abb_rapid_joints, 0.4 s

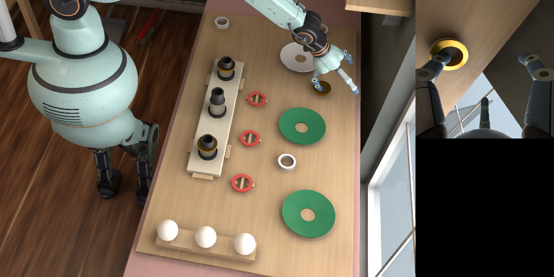R joints 81 69 57 22 19 -18, 101 -794 74, 11 -55 -83, 15 -81 56, 131, tips 0 -74 147, 64 37 147, -64 37 147. Torso joints 283. Base. Camera -1001 -625 1187, 57 14 -81, 23 -97 -1
MoveAbsJ [80.7,68.9,57.4,22.0,19.2,-17.7], vmax, fine, tool0;
g_MoveTo 131.4;
Set_thumb [0.0,-74.0,146.6];
Set_index [63.6,36.8,146.8];
Set_middle [-63.7,36.8,146.7];
Set_torso [282.8];
Set_base [0.0,0.0,0.0];

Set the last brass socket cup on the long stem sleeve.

MoveAbsJ [82.0,66.1,62.4,19.6,23.7,-17.2], vmax, fine, tool0;
g_MoveTo 132.0;
Set_thumb [0.0,-74.6,146.3];
Set_index [63.6,37.0,146.3];
Set_middle [-63.6,37.0,146.2];
